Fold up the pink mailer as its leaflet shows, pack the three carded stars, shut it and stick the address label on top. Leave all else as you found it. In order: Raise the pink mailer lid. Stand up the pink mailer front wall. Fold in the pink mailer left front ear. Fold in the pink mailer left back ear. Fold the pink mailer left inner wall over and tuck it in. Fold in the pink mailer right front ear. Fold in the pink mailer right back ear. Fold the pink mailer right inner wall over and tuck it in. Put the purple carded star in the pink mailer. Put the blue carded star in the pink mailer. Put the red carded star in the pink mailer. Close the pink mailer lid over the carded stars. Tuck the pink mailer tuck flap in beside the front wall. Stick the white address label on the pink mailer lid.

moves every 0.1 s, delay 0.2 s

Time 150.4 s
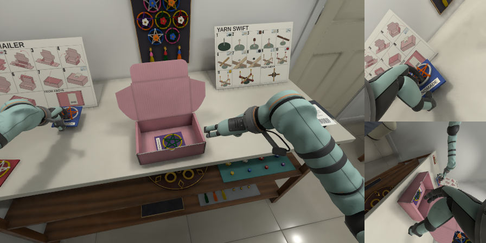C546 R531599334499587550400500498070t512498604i518581606m503580605e599598272 L386621368498599512516513402015t514479590i514439591m505462553e379573265 E500535

L534488470500517500500
L535488471500517499500
L536488472500518499500
L536489472499518499500
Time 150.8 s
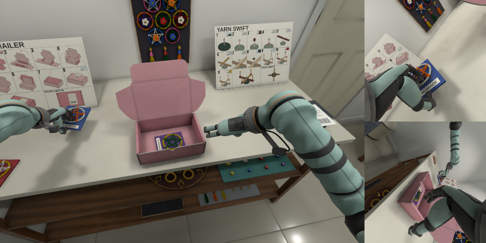C546 R531599334499587550400500498070t512498604i518581606m503580605e599598272 L398616358500599513494513401015t514479590i514439591m505462553e374569258 E500535

L535489472499518499500
L535489472500518500500
L536489473500517500500
L537489477499517499500
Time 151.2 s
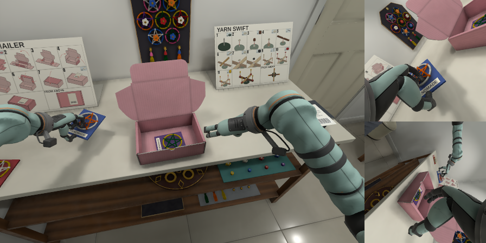C546 R531599334499587550400500498070t512498604i518581606m503580605e599598272 L415611344504599512465513407015t514479590i514439591m505462553e370563252 E500535

L538490481499518499500
L540493487500518499500
L542495494500518499500
L543497501500518500500
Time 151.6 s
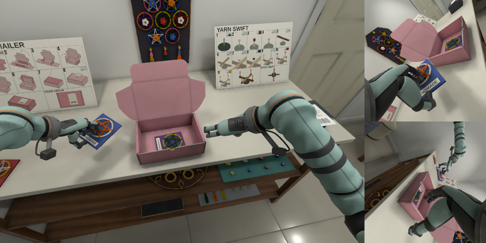C546 R531599334499587550400500498070t512498604i518581606m503580605e599598272 L431607335507599511442512419015t514479590i514439591m505462553e371563254 E500535

L544497508500518500500
L545499513500518500500
L545500516500517500500
L545500516500517499500
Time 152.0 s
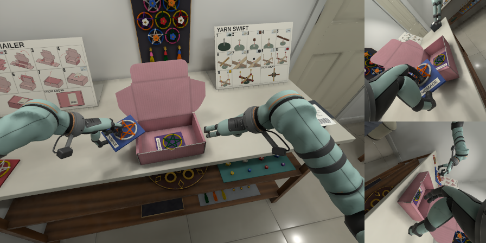C546 R531599334499587550400500498070t512498604i518581606m503580605e599598272 L448607336509599508425512435015t514479590i514439591m505462553e377568264 E500535

L546500516500517499500
L546500517501516500500
L543500516501515500500
L526499509501510500500
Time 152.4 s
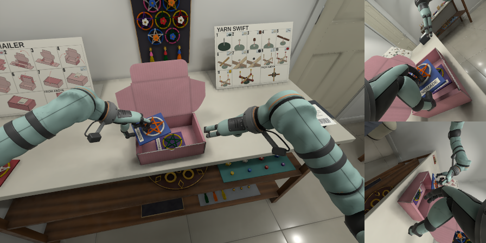C546 R531599334500587550400500498070t512498604i518581606m503580605e599598272 L471608344511599505409512461015t514479590i514439591m505462553e396575284 E500535

L508499502
hold
hold
hold
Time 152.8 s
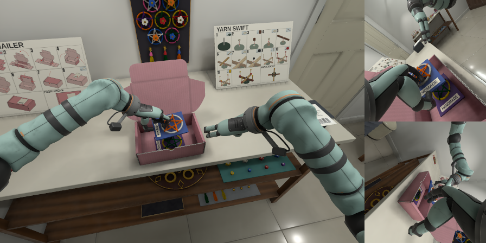C546 R530599334499587550400500498070t512498604i518581606m503580605e598598272 L480608347511599504405512472015t514479590i514439591m505462553e403575288 E500535

hold
hold
L499499499
hold
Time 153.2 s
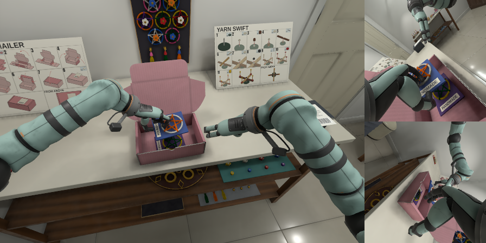C546 R531599334499587550400500498070t512498604i518581606m503580605e598598272 L480608348512599504405512472015t514479590i514439591m505462553e403576288 E500535

hold
hold
L500513500
L500527500
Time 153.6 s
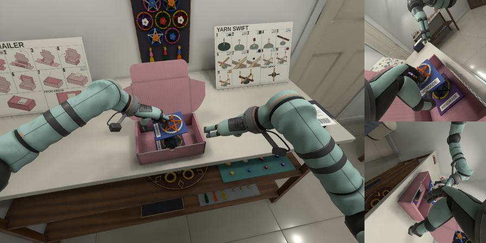C546 R531599334499587550400500498070t512498604i518581606m503580605e598598272 L480608348512599504405512472015t514479590i514439591m505462553e403576288 E500535

L499532500
L499531500
L500527499
L500521499
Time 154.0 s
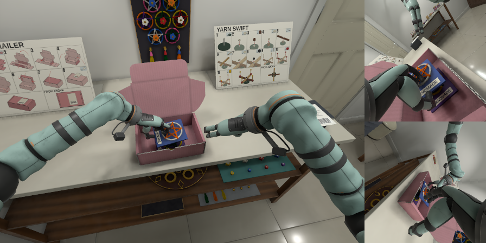C546 R531599334499587550400500498070t512498604i518581606m503580605e598598272 L480620348512599504405512472015t514479590i514439591m505462553e404581287 E500535

L500514499
L500509499t502490496i501509497
L500504499t500497499i500503499
L500500499t500501500i500499500
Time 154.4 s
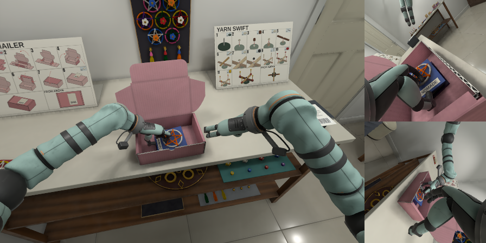C546 R531599334499587550400500498070t512498604i518581606m503580605e598598272 L480630348512599504405512472015t514479590i514439591m505462553e407587285 E500535

Lt500502500
Lt500502500i500498500
Lt500503500i500497500
Lt499504500i499495500
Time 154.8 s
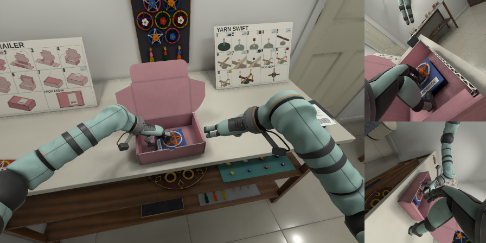C546 R531599334499587550400500498070t512498604i518581606m503580605e598598272 L480630348512599504405512472017t514480590i514438590m505462553e407587285 E500535

hold
Li499496500
Li500498501
L500497499
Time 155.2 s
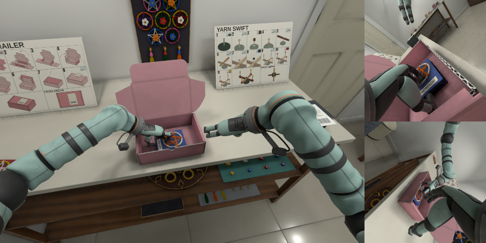C546 R531599334499587550400500498070t512498604i518581606m503580605e598598272 L480630348512599504405512472023t513484590i513433590m505462553e407587285 E500535

L500489499
L500478498t500502500i500501500m500500502
L500466497i500502500m500500505
L500457495t500502500m500502506
L499454493m500501506
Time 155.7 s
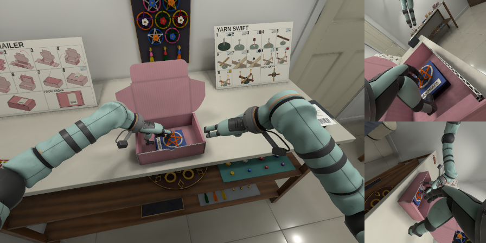C546 R531599334499587550400500498070t512498604i518581606m503580605e598598272 L480626348512599504405512472024t513484590i513432591m505462553e406585285 E500535

L499457494t500501500m500500505
L500473496
hold
L500498499m500500501
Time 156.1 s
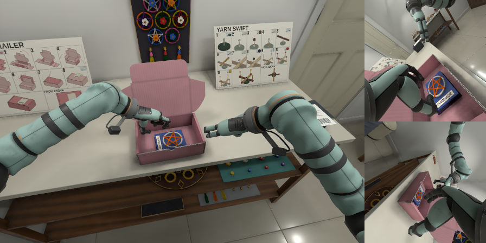C546 R531599334499587550400500498070t512498604i518581606m503580605e598598272 L479606346511599505405512472025t513486590i514434591m505464561e401574288 E500535

hold
B500500501
B503502511
B509506528
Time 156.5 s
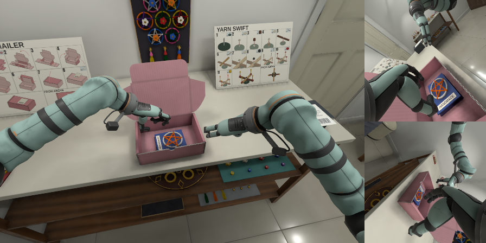C546 R531599334499587550400500498070t512498604i518581606m503580605e598598272 L479605346512599504405512472025t513486590i514434591m505463562e401574288 E500535

B514510545
B516512553
B515512553
B513510544
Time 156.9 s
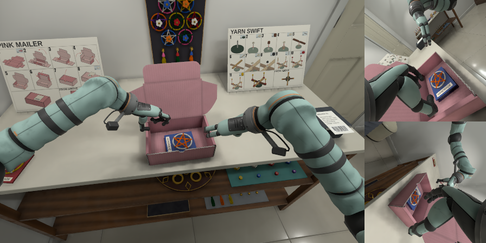C546 R530599335499586550400500498070t512498604i518581606m503580605e597598273 L479605346511599504405512472025t513486590i514434591m505463562e400574289 E500535

B508506528
hold
hold
hold
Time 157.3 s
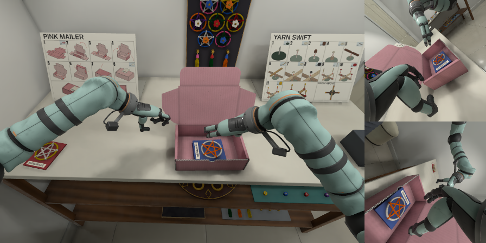C546 R531599333500587550400501498070t512498604i518581606m503580605e600597271 L480605345512599504405513472025t513487590i514434591m505463562e402574287 E500535

hold
hold
hold
hold
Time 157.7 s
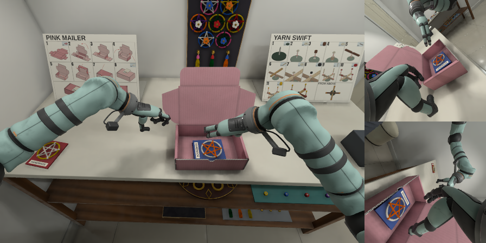C546 R530599334499587550400500498070t512498604i518581606m503580605e598598272 L479605346512599504405512472025t513487590i514434591m505463562e401574288 E500535

hold
hold
hold
E506499
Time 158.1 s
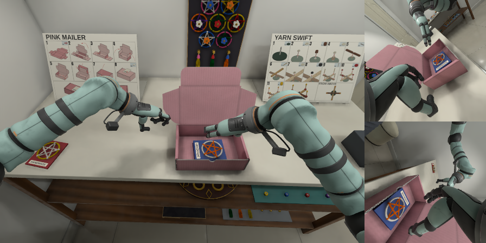C546 R531599334499587550400500498070t512498604i518581606m503580605e598598272 L479605346512599504405512472025t513487590i514434591m505463562e401574288 E500535

E527496
E558493
E586490
E600488
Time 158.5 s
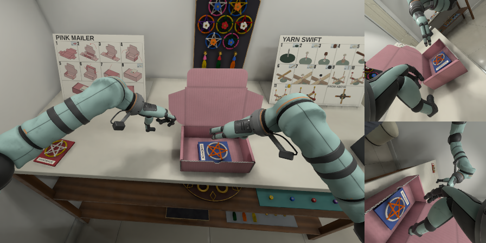C545 R537599332502587550400500504070t512498604i518581606m503580605e601598266 L487605347512599503403512478025t513487590i514434591m505463562e405574294 E503535

E594489
E568492
hold
hold
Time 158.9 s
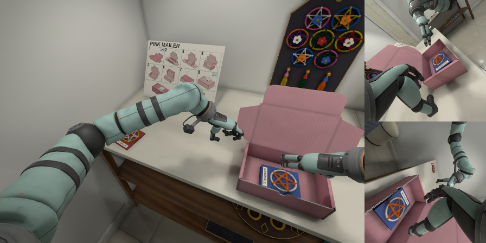C541 R576601306523587544411500546070t512498604i518581606m503580605e607599220 L537607341512599498403512520025t513487590i514434591m505463562e441576327 E529532

hold
hold
hold
hold
R502498497 L496499500500499500500
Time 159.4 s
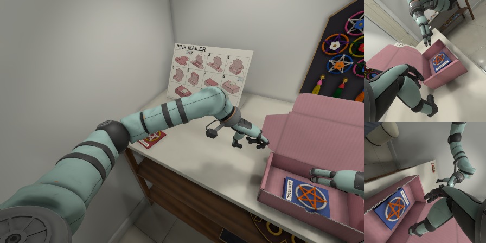C540 R580601302525587543414500550070t512498604i518581606m503580605e606600214 L543607339512599497404512525025t513487590i514434591m505463562e446576330 E532531

R518498487 L478501507500493500500t500499500i500502500
R534498478500501500500 L460504514500487500500t500495499i500506499m500500498
R532498479498506503500e508496476 L451505516500485500500t500499500i500502500m499500500
R523498484496511506500e505496485 L449505517500485500500t501494499i501506499m500500498
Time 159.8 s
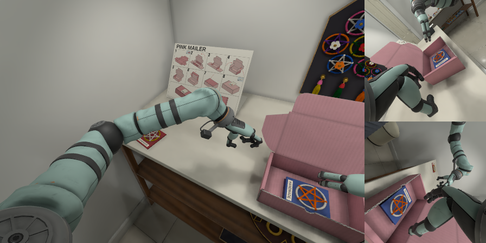C540 R588601297525587543414500551070t512498604i518581606m503580605e609598207 L534608342512599499402512515023t513486590i513436591m505463562e436576329 E532531

R518498487494513507500e506494489 L449506518500485500500t500501501i500498501m500500501
R517498489493514508500 L450507518500484500500
R517498489494515508500 L450506518500484500500
R517498488494515507500 L451505517499485501500
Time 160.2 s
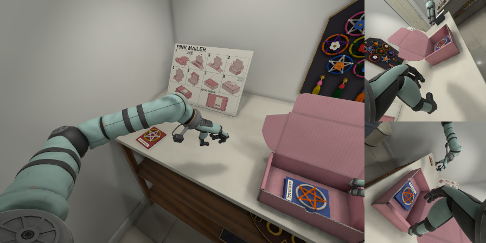C540 R597601291523591533423496564070t512498604i518581606m503580605e611597202 L514611350513599501401513494019t514483590i514439591m505463561e420574325 E532531

R517498487494515508500 L451506516499485501500t500501500
R517498487494515508500 L451507517500485500500
R518498488494515508500 L451508519500485500500
R518498488494515508500e504492492 L451509520500485501500
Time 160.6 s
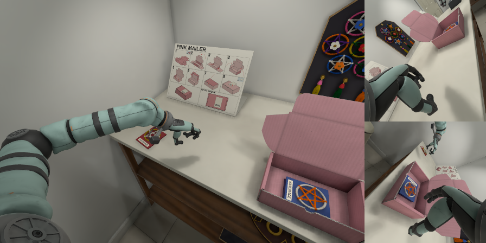C540 R605601285517597518443495582070t512498604i518581606m503580605e615592195 L490615359512599504406513468022t513485591i514436592m505463562e400565314 E532531

R517498488494515508500e504493492 L452510520500484501500
R517498488494515508500e505491491 L453511520500484500500
R518498487494515508500e505490491 L453512521500485500500
R517498488494514507500 L453512521501485501500
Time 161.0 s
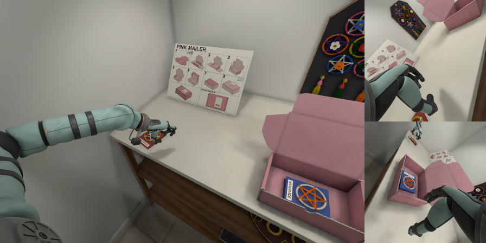C540 R613600280506600506464497593070t512498604i518581606m503580605e617587190 L469619369511599506416513447023t513485591i514436592m505463562e391558307 E532531

R510498492496508504500 L453512521501485501500
R503498497 L457511519500486501500
R500499499 L473507511500491501500
L491501503
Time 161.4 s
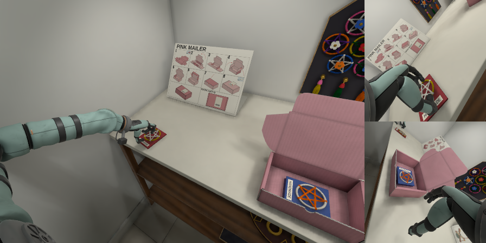C540 R617600277500600500477500597070t512498604i518581606m503580605e618584188 L448625378509599508430512430023t513485591i514436592m505463562e388556304 E532531

hold
hold
L500498499
hold
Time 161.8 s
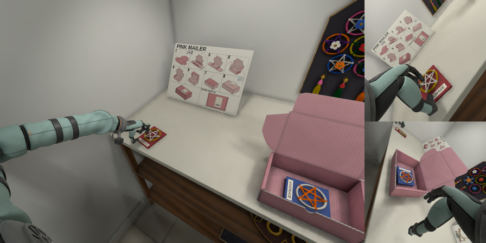C540 R617600276500600500477500597070t512498604i518581606m503580605e618584188 L446626379508599509432512428023t513485591i514436592m505463562e388556304 E532531

L500503500
L500511500
L499517500
L498518500500501500500
L499516500
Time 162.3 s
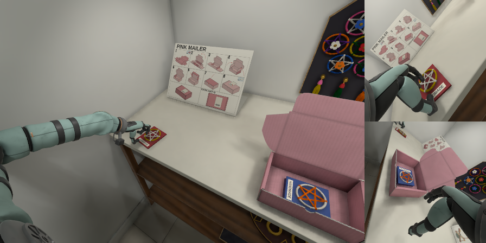C540 R617600277500600500476500597070t512498604i518581606m503580605e618584188 L446630380508599509432512428023t513485591i514436592m505463562e389561304 E532531

L500512500
L500507499
hold
Lt501496501i500505501
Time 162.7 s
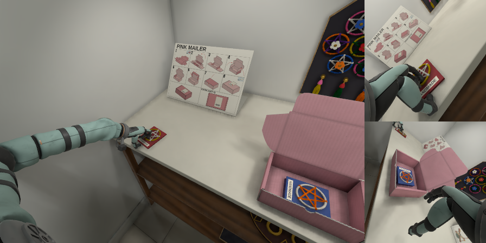C540 R617600277500600500477500597070t512498604i518581606m503580605e618584188 L446636381508599509431512428022t513485590i514436591m505463562e390566304 E532531

Li500504501
Li500504501
Lt501497500i501505501
Lt501497500
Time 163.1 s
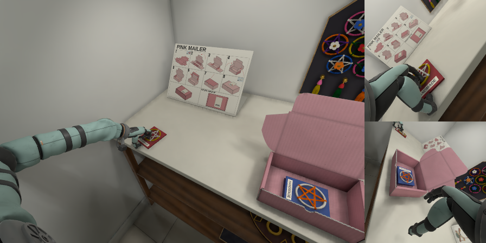C540 R617600277500600500476500597070t512498604i518581606m503580605e618585188 L446636381508599509431512428020t513483590i514438591m505463562e390566305 E532531

hold
Lt500500499i500502500
Lt501494498i501507498m500500498
Lt501489497i502512496m500500497
Lt501488497i502513496
Lt502487497m500500497
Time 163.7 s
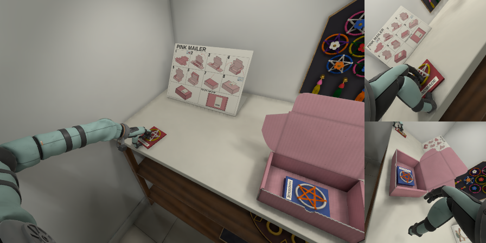C540 R617600277500600500477500597070t512498604i518581606m503580605e618584188 L446636381508599509431512428017t513481589i514440590m505463561e389566305 E532531

Lm500500497
hold
hold
Lm500500497 E491501
E468504
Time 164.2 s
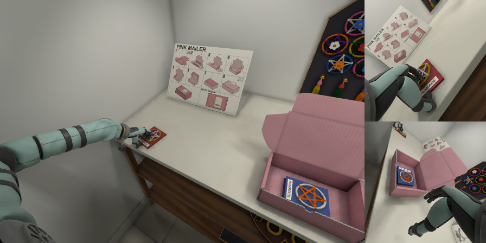C540 R617600277500600500477500597070t512498604i518581606m503580605e618584188 L446636381508599509431512428016t513480590i514440590m505463557e390566305 E532531

E436507
Lm500499498 E409511
L499504499 E399512
E410511
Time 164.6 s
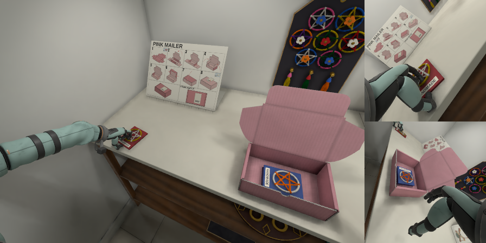C543 R604599302500600500456500590070t512498604i518581606m503580605e624584216 L414635365506599510449512415016t513480590i514440590m505463554e376565279 E519533

E439507
hold
hold
hold
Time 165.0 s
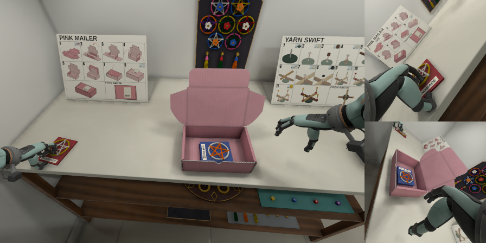C546 R577598330500600500431500572070t512498604i518581606m503580605e622583255 L376634333502599512477512403016t513480590i514440590m505462553e366564239 E501535

hold
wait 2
L499499498
L499494498
L500486499
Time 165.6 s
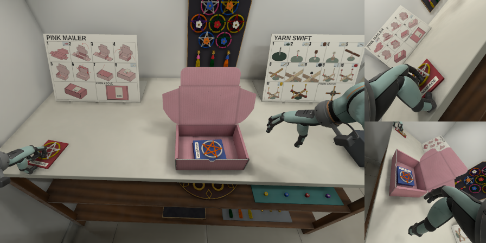C546 R575598331500600500430500571070t512498604i518581606m503580605e622583256 L375634331502599511478512403016t514480590i514440590m505462553e366564237 E500535

L501478499
L504471498
L510468499500502500500t501487494i502512496
L525474500500507500500
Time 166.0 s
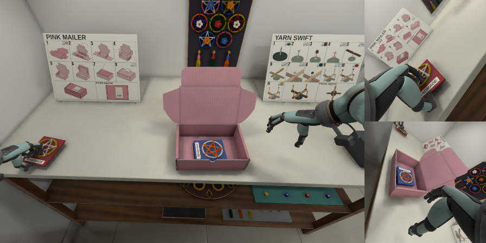C546 R576598331500600500430500571070t512498604i518581606m503580605e623582256 L375627331503599512478512403016t514481591i514441590m505462553e366559236 E500535

L539483500500511500500
L545488500500512499500
L546489500500513499500
L547490501501513499500
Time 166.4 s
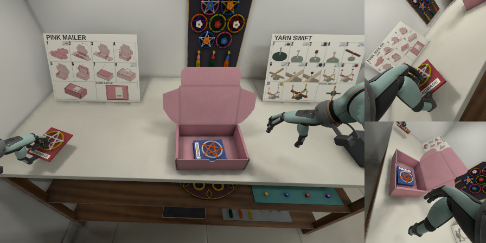C546 R575598331500600500430500571070t512498604i518581606m503580605e622582256 L390617331504599511465512407016t514480591i514441591m505462553e366552237 E500535

L547490501501513500500
L547490501500513500500
L547490501500512499500
L547490502500512499500
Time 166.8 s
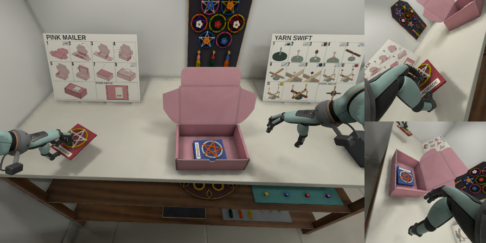C546 R575598331500600500430500571070t512498604i518581606m503580605e622582256 L408614332505599511449512415016t514480590i514441591m505462553e366555241 E500535

L547490502500513499500
L547490502500513500500
L548490501500513500500
L547490502500513499500
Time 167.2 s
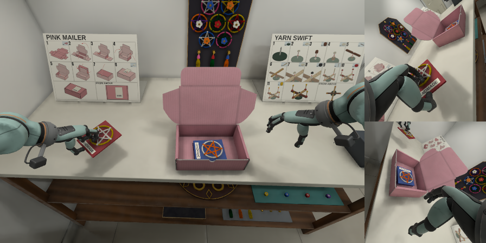C546 R575598331500600500430500571070t512498604i518581606m503580605e622582256 L432610333508599509432512427016t514480590i514441591m505462553e370564253 E500535

L547491502500512499500
L548493502500512500500
L549494503500513500500
L548496503500513499500
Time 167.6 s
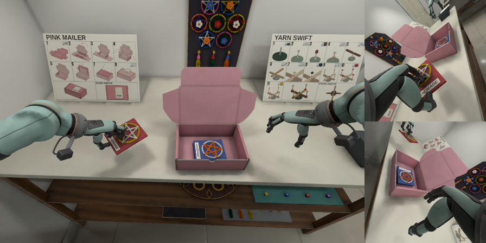C546 R575598331500600500430500571070t512498604i518581606m503580605e622582256 L453607334509599507420511442016t514480590i514441591m505462553e378570266 E500535

L548498503500512499500
L549499503501512499500
L548500503501512499500
L548500503500512500500
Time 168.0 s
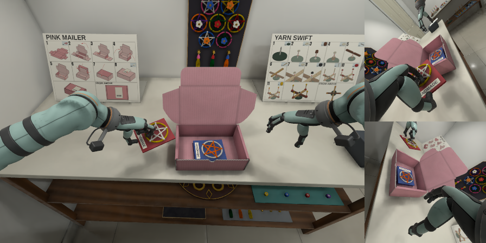C546 R575598331500600500430500571070t512498604i518581606m503580605e622582255 L475606335511599505410512458016t514480590i514441591m505462553e392575280 E500535

L549500504500512500500
L549500504501513499500
L549500504501513499500
L549500503501512499500
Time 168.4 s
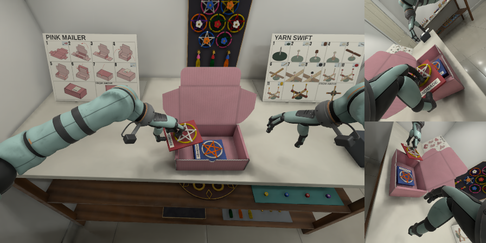C546 R575598331500600500430500571070t512498604i518581606m503580605e622582255 L494607337511599503404511474016t514480590i514441591m505462553e405576289 E500535

L546500503501511499500
L527500502500507500500
L508499500
hold
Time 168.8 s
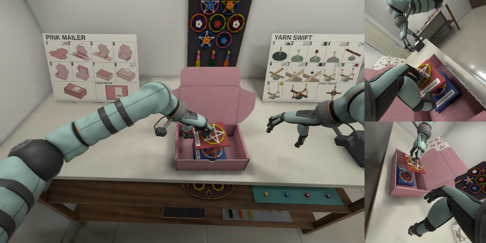C546 R575599331500600500430500571070t512498604i518581606m503580605e622582255 L515608339511599500401511493016t514480590i514441591m505462553e427576298 E500535

L497498499501499499500
L498498499
hold
L499501499
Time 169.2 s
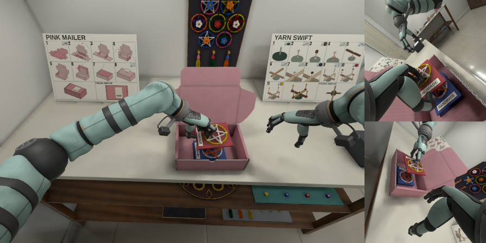C546 R575598331500600500430500571070t512498604i518581606m503580605e622582255 L516608339512599501401512492016t514480590i514441591m505462553e427577298 E500535

L498516500
L498531500
L499534500
L499530500
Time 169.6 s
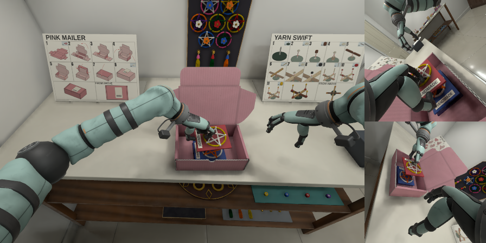C546 R575598331500600500430500571070t512498604i518581606m503580605e622582255 L515615339512599501401512492016t514480590i514441591m505462553e428581296 E500535

L499521499
L499513498t501490497i502510497
L499505499t500497499i500503499
Lt500501500i500499500
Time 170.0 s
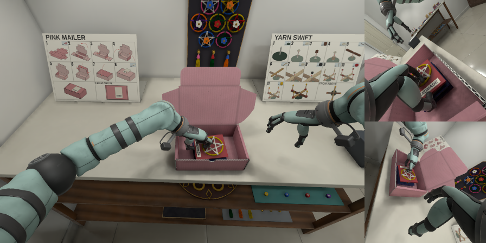C546 R575598331500600500430500571070t512498604i518581606m503580605e622582255 L515626339512599501401512492016t514480590i514441591m505462553e430586294 E500535

Lt500502500
Lt500502500i500498500
Lt500503500i500497500
Lt499505500i499494500m500500501
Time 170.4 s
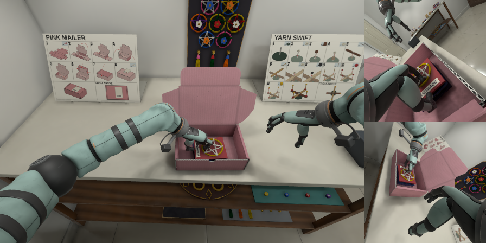C546 R575598331500600500430500571070t512498604i518581606m503580605e622582255 L515626339512599501401512492018t514481591i514440591m505462553e430586294 E500535

Li499494500m500501504
L499499499t500503500i499495500m500500505
Lm500500505
L499497499m500500505
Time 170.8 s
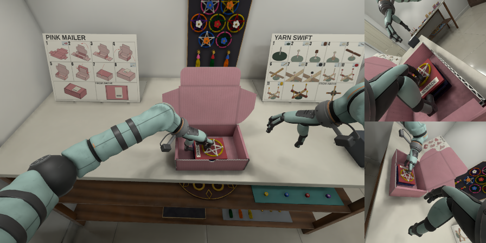C546 R575598331500600500430500571070t512498604i518581606m503580605e622582255 L515627339512599501401512492025t513486591i513434591m505463555e430586294 E500535

L499490499m500501504
L499481498i500501501m500501503
L498471496
L498463495i500502500m500500501
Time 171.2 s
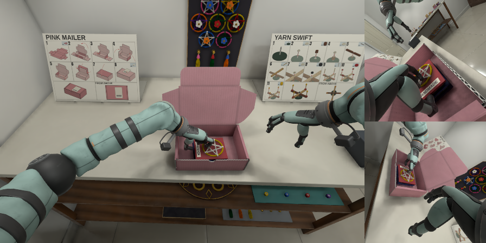C546 R575598331500600500430500571070t512498604i518581606m503580605e622582255 L515623339512599501401512492026t513487591i513433591m505463561e429584295 E500535

L498460494
L498461494
L498475496
hold
